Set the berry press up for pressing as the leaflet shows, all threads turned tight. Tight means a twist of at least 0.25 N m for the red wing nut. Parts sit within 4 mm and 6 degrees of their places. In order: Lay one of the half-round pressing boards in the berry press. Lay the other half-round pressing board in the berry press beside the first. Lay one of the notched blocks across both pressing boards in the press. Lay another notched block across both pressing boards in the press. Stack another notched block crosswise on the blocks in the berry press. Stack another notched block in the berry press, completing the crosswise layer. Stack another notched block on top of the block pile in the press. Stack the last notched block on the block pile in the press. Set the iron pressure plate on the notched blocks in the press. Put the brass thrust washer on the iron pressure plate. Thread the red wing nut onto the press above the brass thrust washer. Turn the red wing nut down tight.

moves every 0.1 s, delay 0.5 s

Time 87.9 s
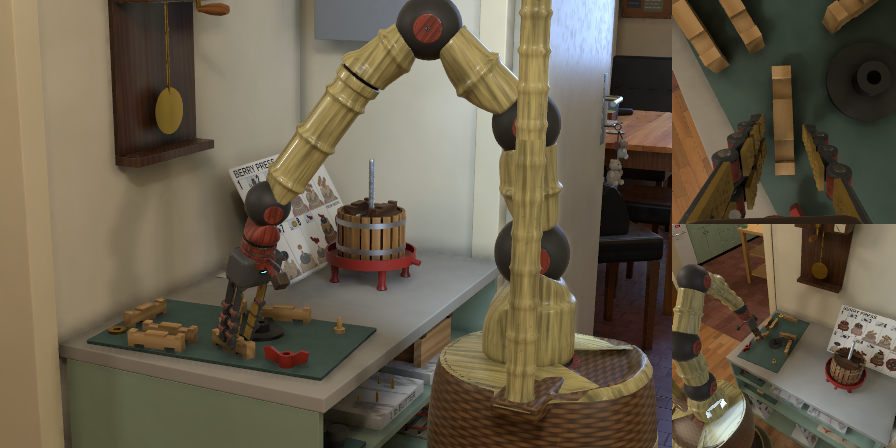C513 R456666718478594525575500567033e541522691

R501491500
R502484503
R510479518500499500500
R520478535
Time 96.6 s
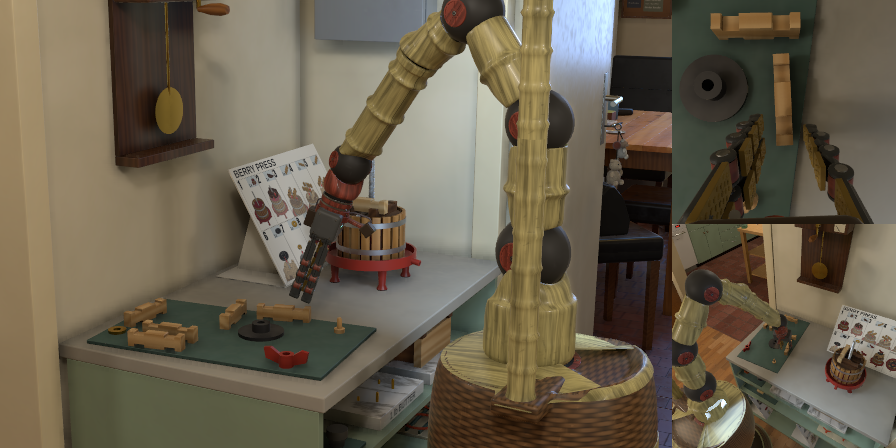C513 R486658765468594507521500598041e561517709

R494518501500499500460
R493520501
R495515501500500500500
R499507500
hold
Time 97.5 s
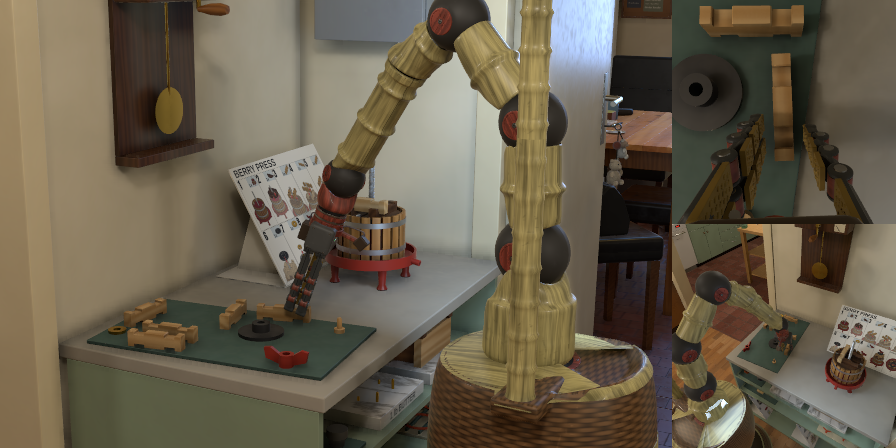C513 R483666765468595507520500598034e555521714

hold
hold
hold
hold
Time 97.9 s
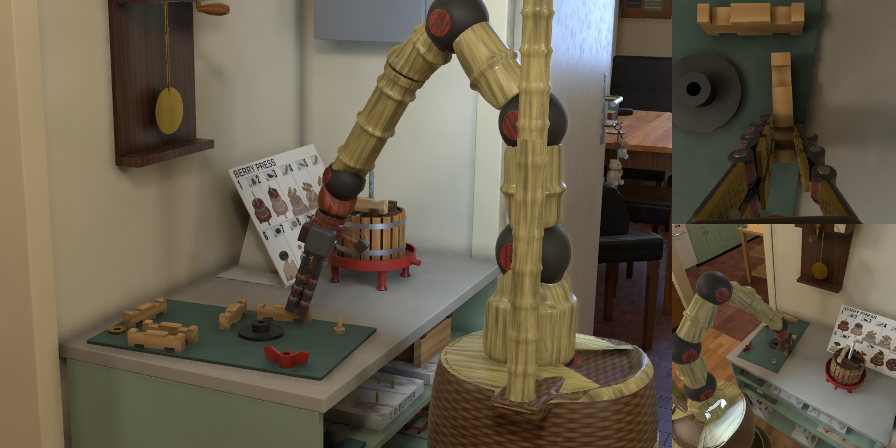C513 R483666765468594507520500598020e555521714

R502498500
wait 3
R501491499
R503483501
R512473509500501500500
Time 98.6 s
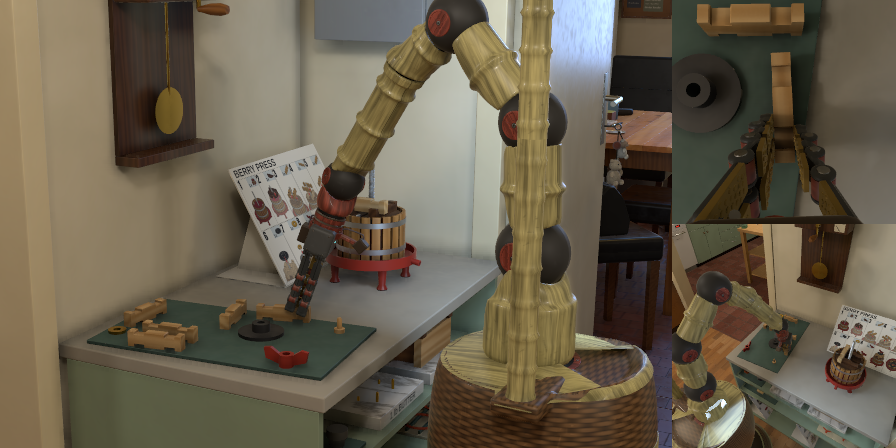C513 R483666765468594507520500598019e555521714

R524467518499502500500
R533461525500503500500
R538460529500503500500
R541460531500504499500
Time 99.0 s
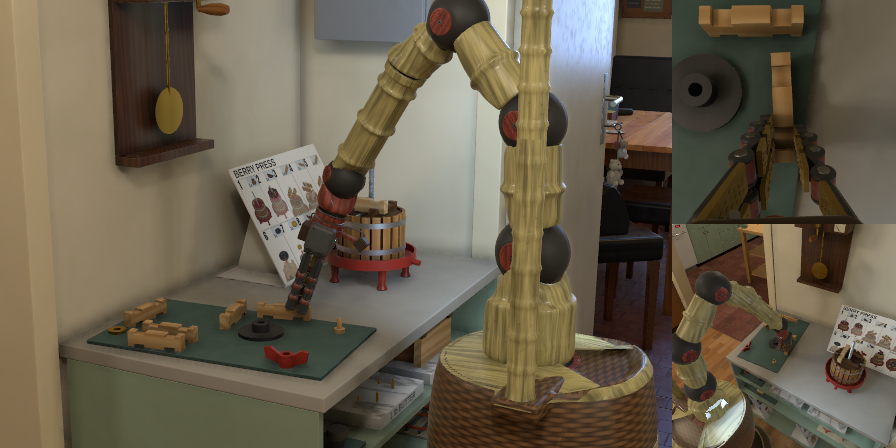C513 R483663766468594507520500598019e557520713

R542462532500504499500
R544464532500505499500
R545466533500505499500
R545468534500505499500
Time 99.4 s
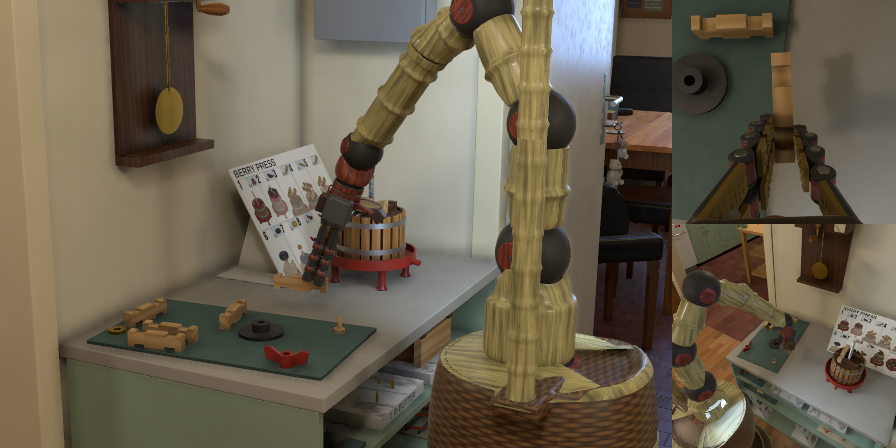C513 R495648775467594508524500597019e568514708

R545469535501505499500
R545471537501505499500
R544473538500505499500
R542475542500505499500
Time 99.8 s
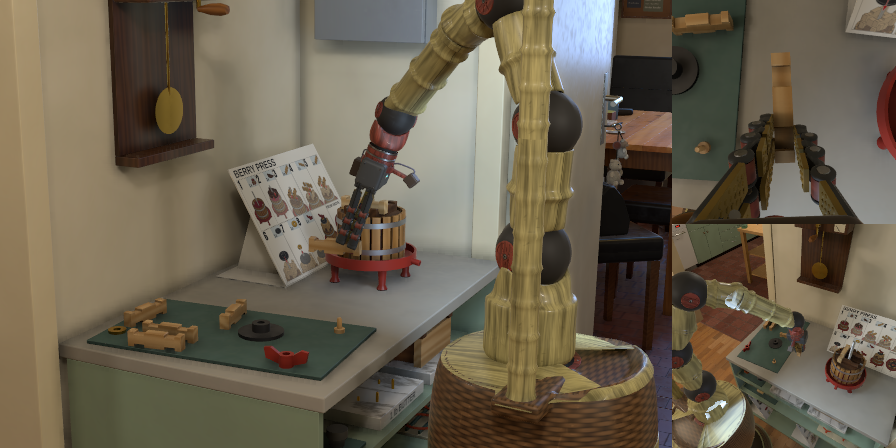C513 R514633789468594509530501595019e577511704

R540477545501505499500
R535480550501505499500
R528484554501505500500
R516490558501504500500
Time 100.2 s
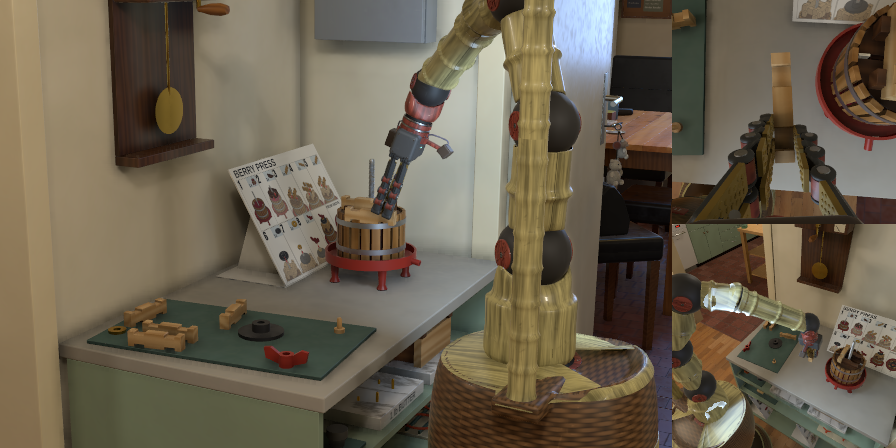C513 R532620805469594512537501593019e580510706

R503496557501504500500
R486504548501504500500
R474510535501503500500
R470513521502502500500
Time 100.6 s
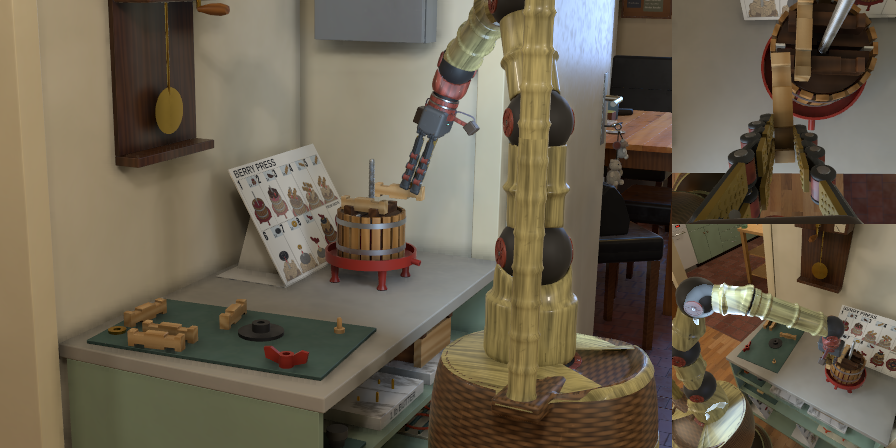C513 R547612827470594514543501590019e582513719

R473513511
R480511505501501501500
R487509502
R493505500
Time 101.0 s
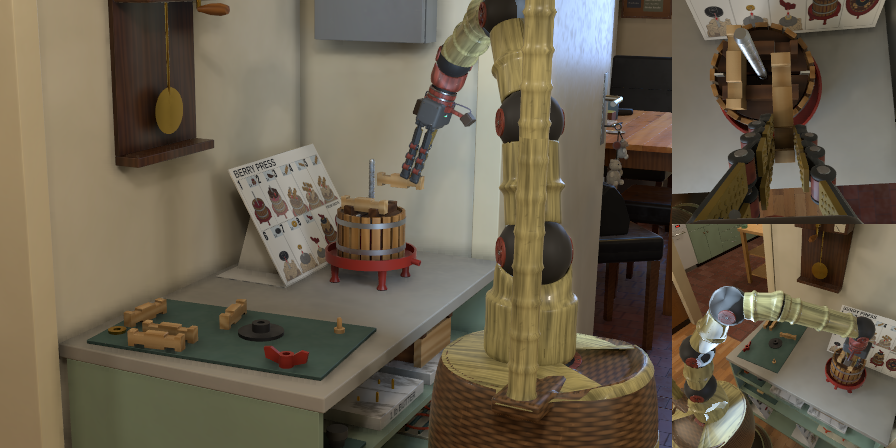C513 R543614848471595514548501588019e578520737

hold
hold
hold
hold
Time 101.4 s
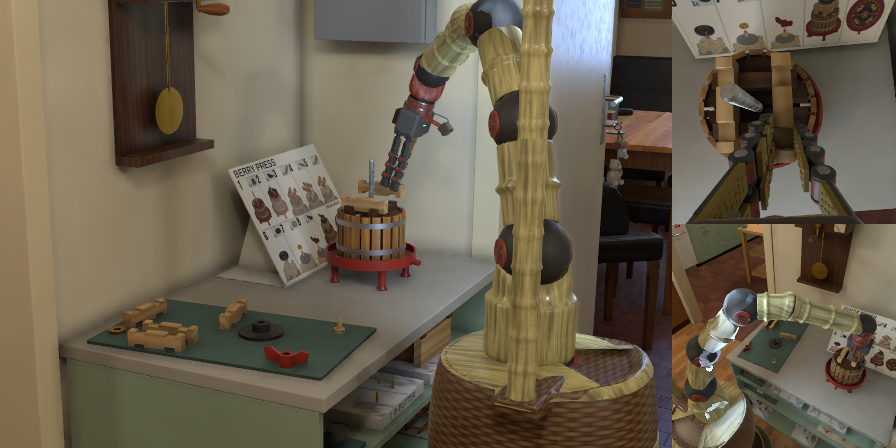C513 R534620852471594516549500587019e575524742

hold
hold
hold
hold
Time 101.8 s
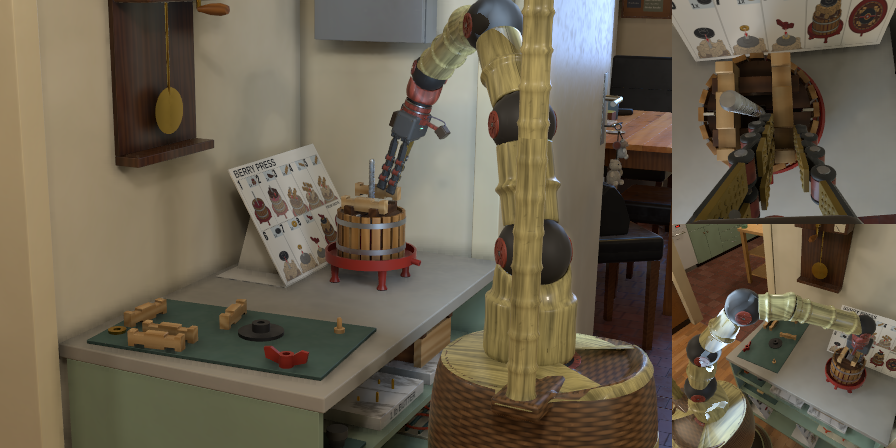C513 R533620852471594516549500587019e574524742

R500499497501500499500
R500501497
R500503497
R500505498
R500505499
R500505499
R501504498
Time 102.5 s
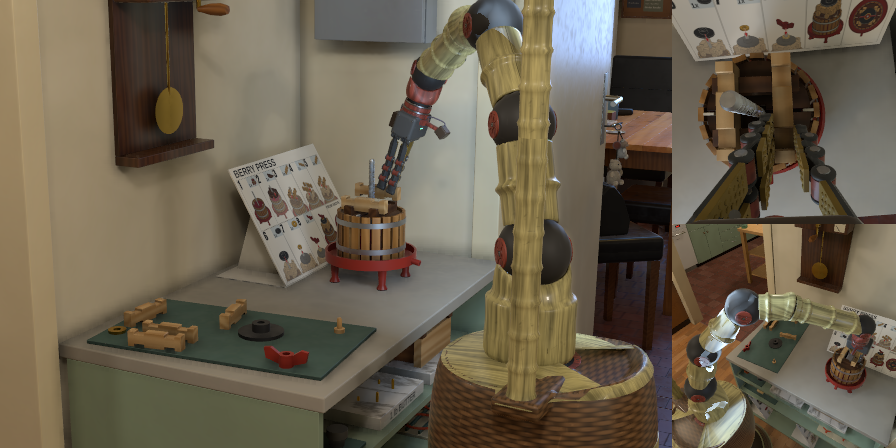C513 R533621851471594516549500587019e574524742

R501504498
hold
hold
R500499499
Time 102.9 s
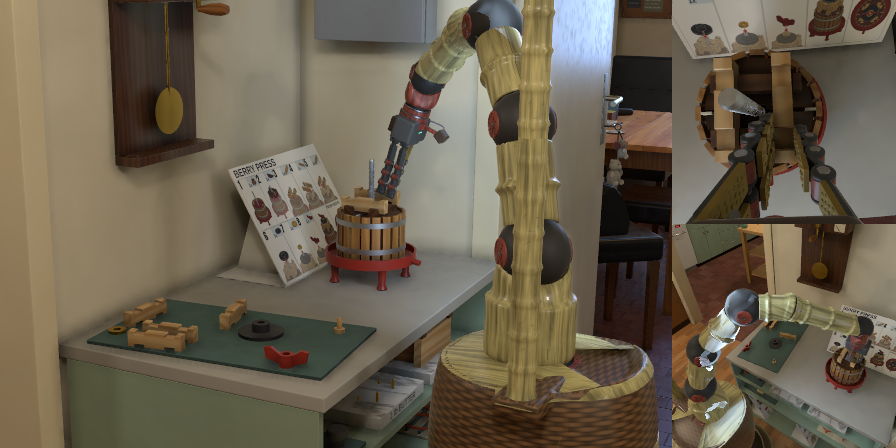C513 R533624851472594516549499587019e574524742

R500499499500500500510
R500498499500500500504
R500498499500500500507
hold
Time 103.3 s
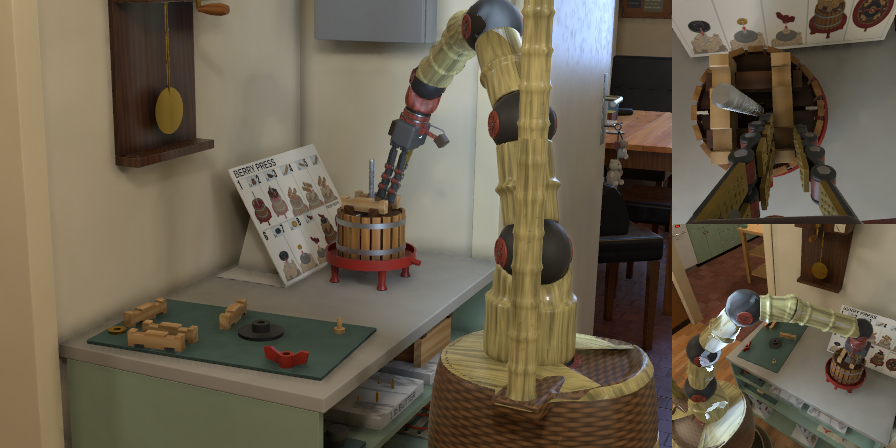C513 R533625851472594516549500587019e574525743

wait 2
R501496498
R504487496
R506477493
R502469482
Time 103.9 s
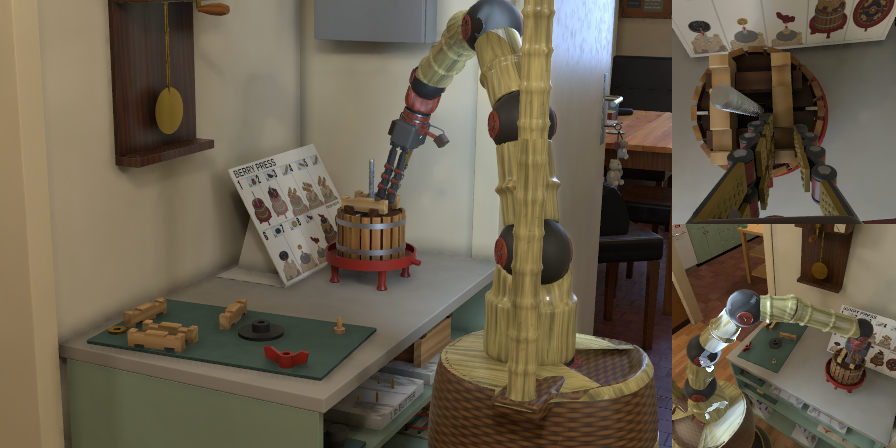C513 R533625851471594516549500587026e574525743

R495468470500499500510
R482474457
R472484449500498500500
R465494448
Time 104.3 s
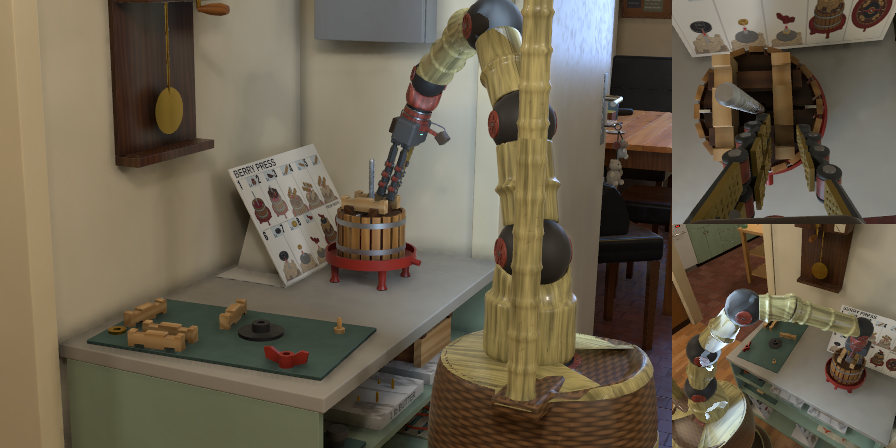C513 R534621850471594516549500587027e575523740

R461500450499498500500
R458505452499497501500
R457508454499497501500
R455510456499497501500
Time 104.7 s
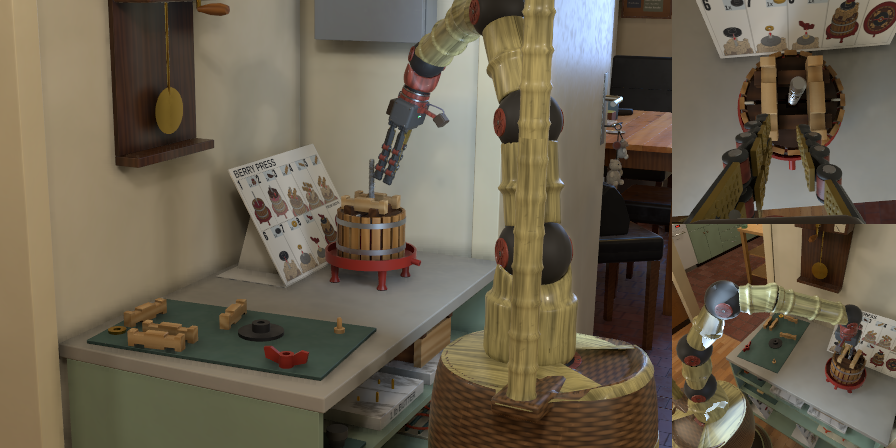C513 R527611833471594517547499588029e575515725

R454512458
R454514458500497501500
R454515458500497501500
R455516458500497501500
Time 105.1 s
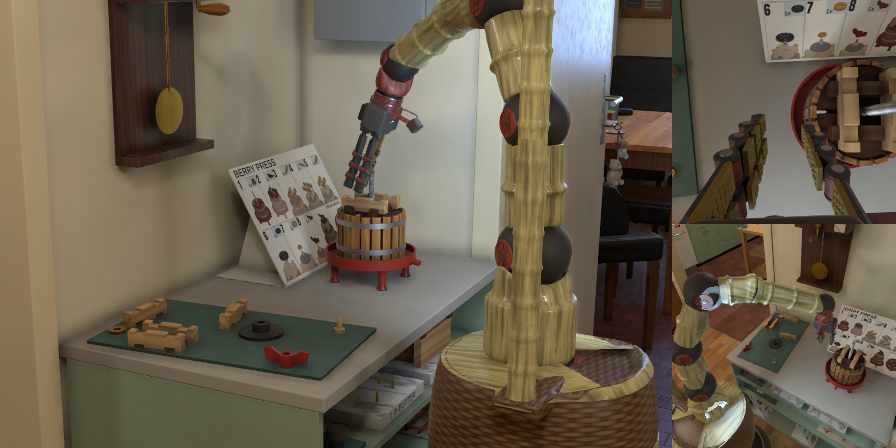C513 R510613813470594516545499589037e573512713

R455517458499497501500
R456517457499497501500
R457517457499497501500
R459517456500497502500
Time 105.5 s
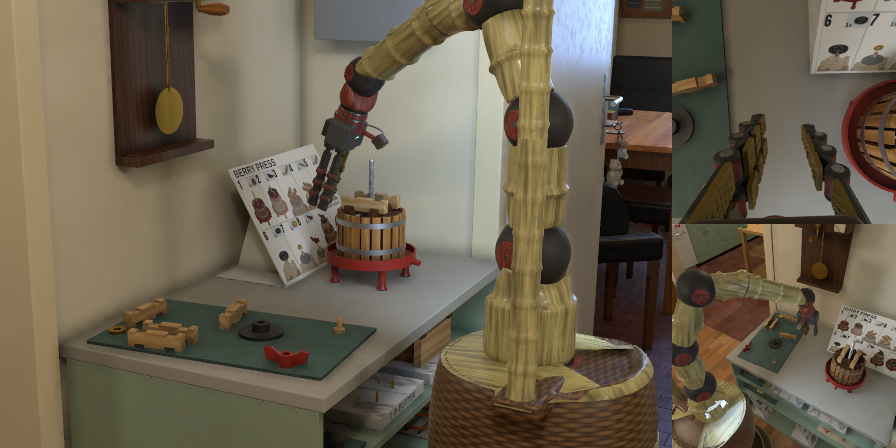C513 R490619795470594515541499591037e569512708

R459518455500497502500
R460518455499497501500
R460519455499497501500
R460520455499497501500
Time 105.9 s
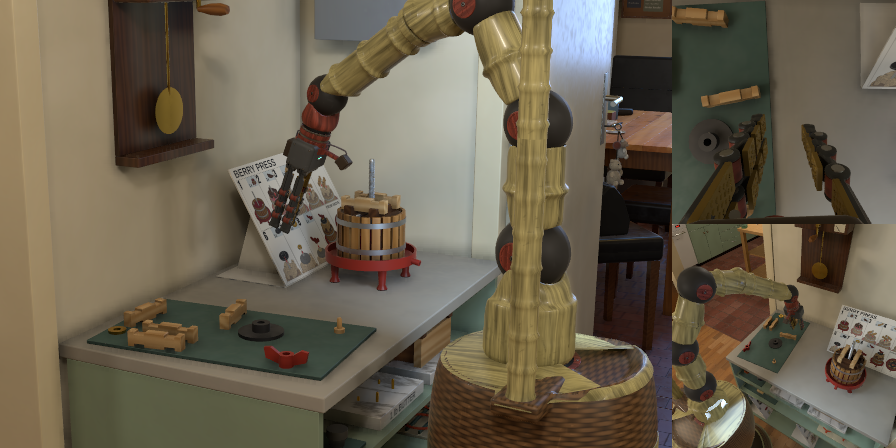C513 R471627777470594514538499592037e563513706

R460520455499497502500
R461521456
R462522458500498501500
R466522461500498501500
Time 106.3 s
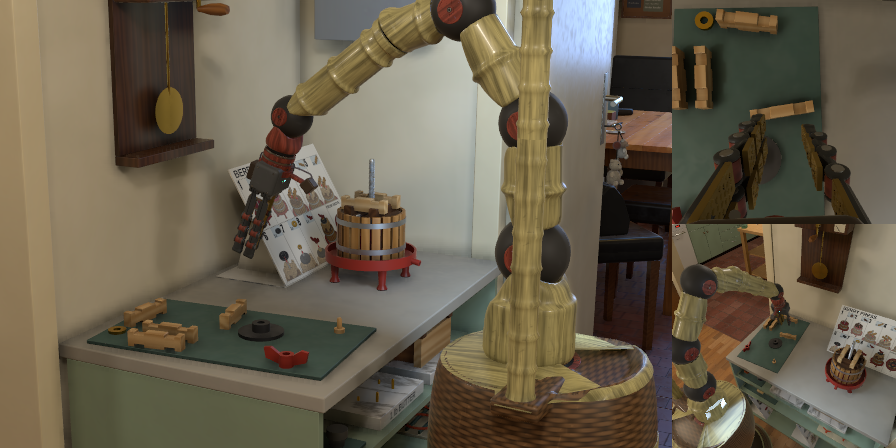C513 R454636757468594513534499594037e554516703

R470522466499498501500
R476520473499498501500
R480517480
R486513486
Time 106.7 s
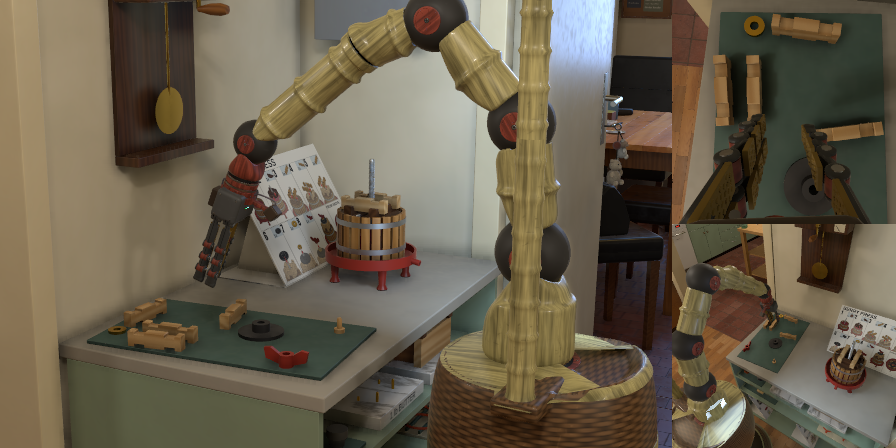C513 R437645738468594512532499595037e541521700

R491510490
R497505495
R500501499
hold
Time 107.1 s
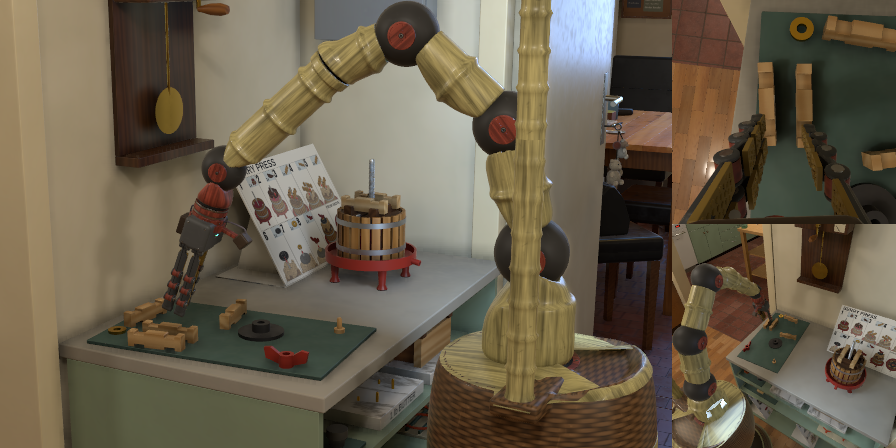C513 R426654725467594511530499596037e531526698

hold
hold
hold
R502498501
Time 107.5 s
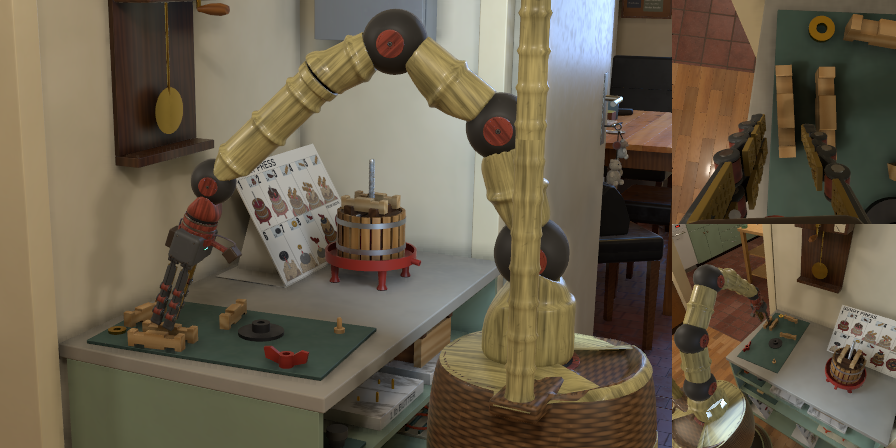C513 R423658722467594511529499596037e528528697

R502498502
hold
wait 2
R498507501500500501500
R496517503500500501464
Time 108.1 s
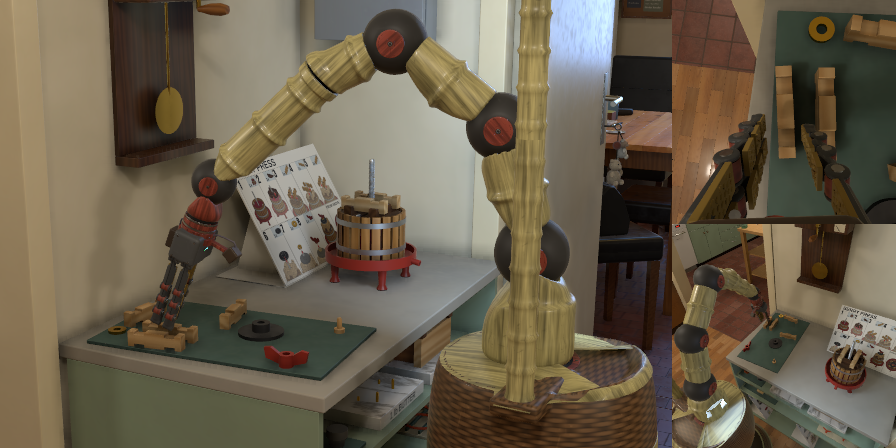C513 R423658723467594511529500596037e528528697

R495520503
R495514502
R499506501
hold
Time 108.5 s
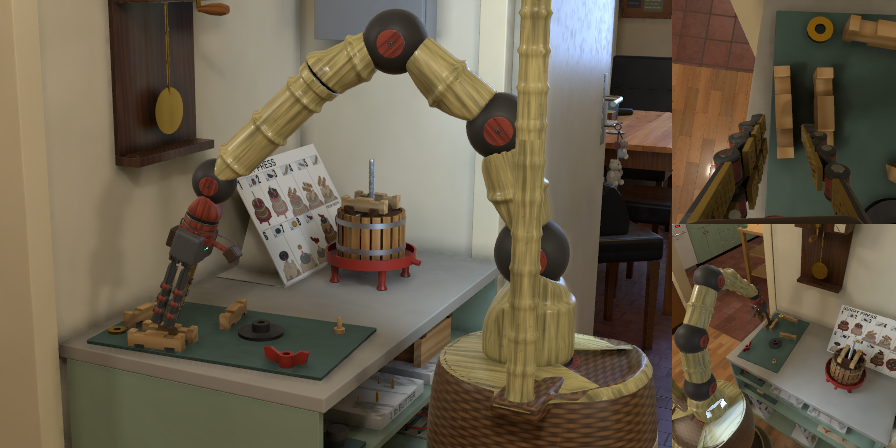C513 R423659723466593511529500596037e527529698

hold
R501498500
hold
hold
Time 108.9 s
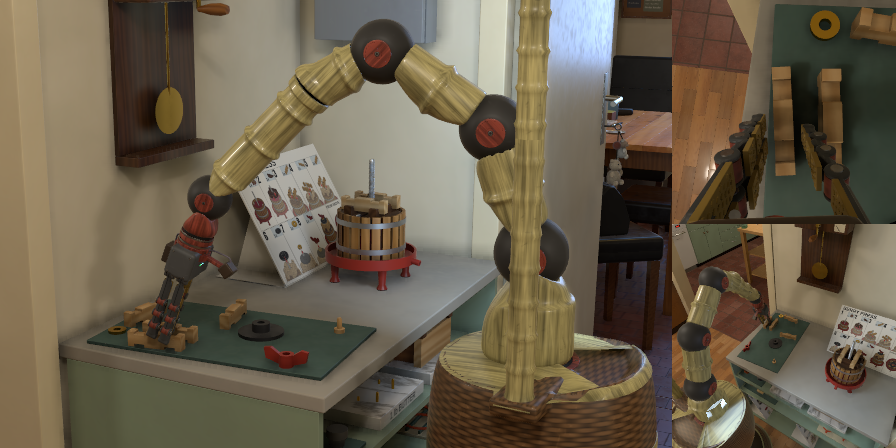C513 R420666724466594511529500596030e523533699

hold
R501491500
R503482502
R509470510500504500500
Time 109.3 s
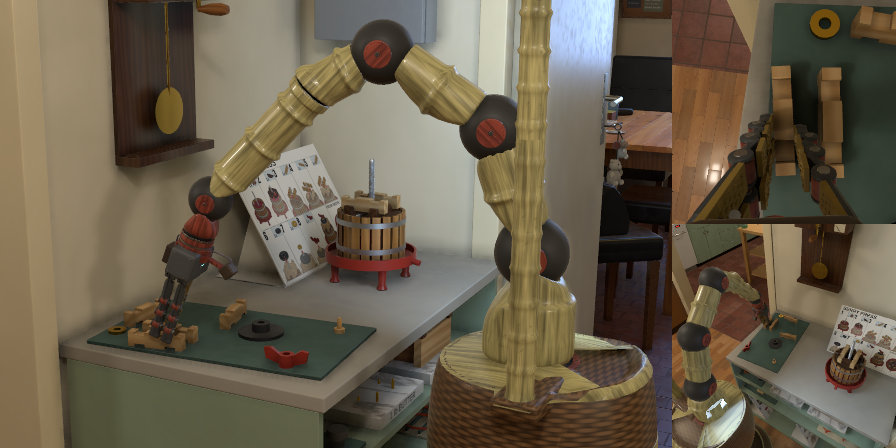C513 R421666724466593511529500596020e523533699

R517462520500509500500
R523457529500513500500
R528457536500515500500
R531459540500517500500
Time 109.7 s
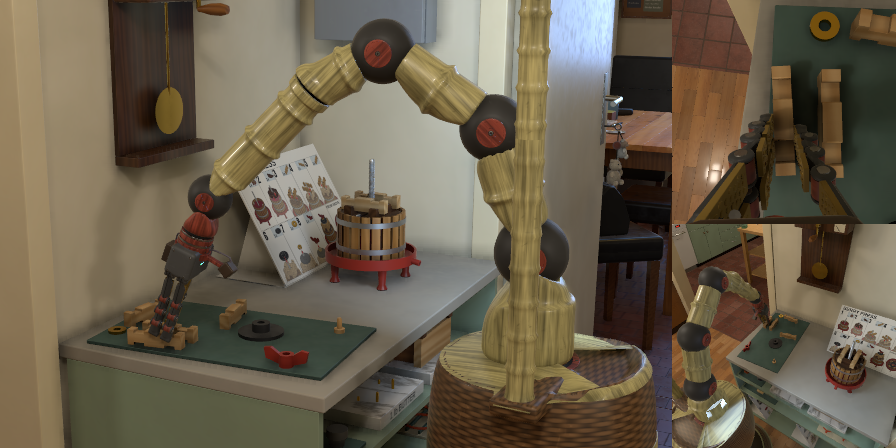C513 R421663724466593511529500596019e524531699

R532461543500519500500
R533465544500521499500
R535469546500522499500
R536472547501522499500
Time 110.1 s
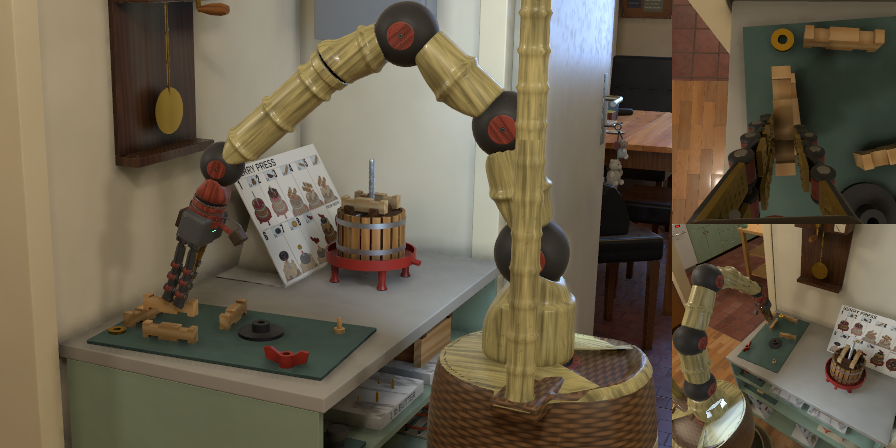C513 R430646736468593516545500589019e536523699

R537473548501523499500
R537476549501524499500
R537479550500524499500
R538481551500524500500
